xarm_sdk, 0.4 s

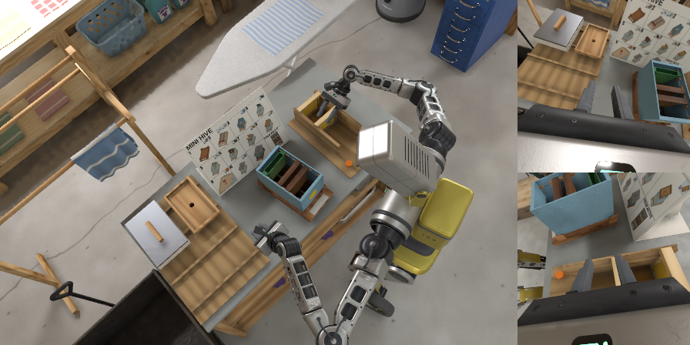R 495 -244 966, 19 73 -66, 97 -26 0, 39. L 436 330 1085, 76 -13 -64, -17 -99 0, 30. Base. Camera 2 574 2486, 35 -28 -89, -83 -53 -16
right.set_servo_cartesian([495.3, -244.3, 966.2, 180.0, -48.9, 75.2])
right.set_gripper_position(300)
left.set_servo_cartesian([435.9, 329.9, 1084.7, -179.6, -50.2, -10.1])
left.set_gripper_position(232)
base.move(0.0, 0.0, 0.0)

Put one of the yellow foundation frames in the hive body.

right.set_servo_cartesian([502.2, -297.5, 951.2, 179.9, -49.7, 73.9])
